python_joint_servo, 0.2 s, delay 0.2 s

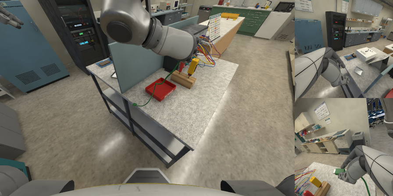R joints 149 32 -122 105 -66 105 30, 482 -126 1264, 69 -43 -59, -53 -85 -1, 7, tips 15 30 135, 18 60 135, 7 48 68, -11 46 60. L joints 116 114 -86 104 -76 65 -114, 521 426 1342, 37 -53 -76, -82 -57 0, 17, tips 15 -27 134, 16 -74 136, 7 -47 80, -11 -43 71. Torso joints 715. Base. Head 0 48. Camera 132 5 1412, 67 0 -74, 0 -100 0
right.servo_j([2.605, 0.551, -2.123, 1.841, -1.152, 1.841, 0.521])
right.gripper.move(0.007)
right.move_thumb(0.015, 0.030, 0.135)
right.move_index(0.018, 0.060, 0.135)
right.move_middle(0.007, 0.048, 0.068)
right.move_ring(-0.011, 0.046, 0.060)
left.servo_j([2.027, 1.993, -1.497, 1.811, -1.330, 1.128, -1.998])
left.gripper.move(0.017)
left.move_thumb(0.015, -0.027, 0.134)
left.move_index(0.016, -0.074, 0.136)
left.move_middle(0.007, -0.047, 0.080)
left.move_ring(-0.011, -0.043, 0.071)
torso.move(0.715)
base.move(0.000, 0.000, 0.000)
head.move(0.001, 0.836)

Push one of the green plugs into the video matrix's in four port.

right.servo_j([2.763, 0.873, -1.987, 2.048, -1.435, 1.744, 0.122])
right.gripper.move(0.000)
right.move_thumb(0.020, 0.065, 0.121)
right.move_index(0.024, 0.029, 0.119)
right.move_ring(-0.011, 0.045, 0.061)
left.servo_j([2.026, 1.993, -1.498, 1.811, -1.331, 1.127, -1.998])
left.gripper.move(0.018)
left.move_thumb(0.014, -0.026, 0.134)
left.move_index(0.016, -0.075, 0.136)
left.move_middle(0.006, -0.047, 0.081)
head.move(0.001, 0.833)
